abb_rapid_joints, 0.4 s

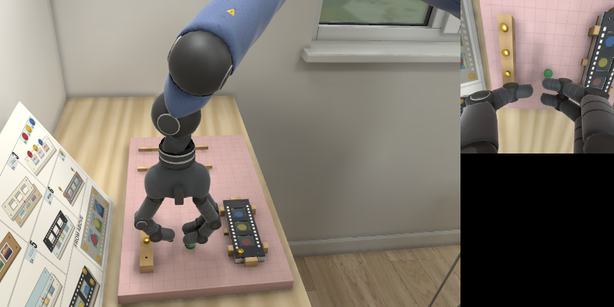R joints 113 7 -123 89 -60 23 -22, 804 75 930, -1 0 -100, -97 -24 1, 13, tips 0 -19 159, 15 17 160, -15 17 160. Torso joints 662. Camera 690 642 1502, 4 -84 -55, -99 -9 6
MoveAbsJ [112.6,6.6,-122.9,89.0,-60.3,23.1,-22.1], vmax, fine, tool0;
g_MoveTo 13.2;
Set_thumb [0.0,-18.6,158.8];
Set_index [15.2,17.2,160.0];
Set_middle [-15.2,16.9,159.9];
Set_torso [662.0];

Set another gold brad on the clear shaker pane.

MoveAbsJ [110.8,3.7,-124.8,79.2,-60.4,25.9,-27.9], vmax, fine, tool0;
g_MoveTo 13.4;
Set_thumb [0.0,-18.7,158.4];
Set_index [15.2,17.3,159.9];
Set_middle [-15.2,17.0,159.8];
